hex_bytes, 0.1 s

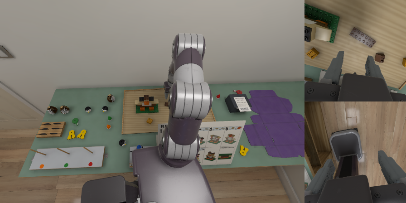R 388 628 -178, 0 100 0, 16 0 -99, 94. L 116 715 509, -1 100 1, 98 1 21, 48. Base. Head 81 57. Camera 867, 0 84 55, 100 0 0

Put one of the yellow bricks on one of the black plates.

8057FF8018008008000007B191884B7E97FB7997D7800800800800800
